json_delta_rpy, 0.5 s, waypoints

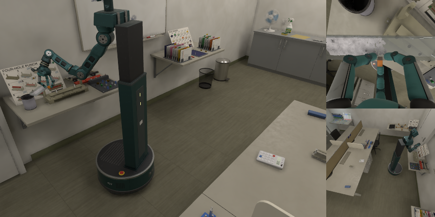R 515 196 171, 0 0 -100, -30 -95 0, 28, tips 0 -19 150, 16 9 150, -25 15 153. Base. Camera -905 1331 950, 32 -79 -52, -92 -39 2

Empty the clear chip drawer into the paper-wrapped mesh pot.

{"arm": {"position": {"x": 17.5, "y": -2.4, "z": 4.9}, "rotation": {"roll": -1.0, "pitch": 0.0, "yaw": 0.0}, "grip": 0.09, "thumb": {"thumb_x": 0.0, "thumb_y": 4.5, "thumb_z": -2.1}, "index": {"index_x": -8.0, "index_y": -5.0, "index_z": -4.0}, "middle": {"middle_x": 16.2, "middle_y": -9.1, "middle_z": -7.0}}, "base": {"forward": 0.1, "left": 0.0, "turn_left": -0.1}}
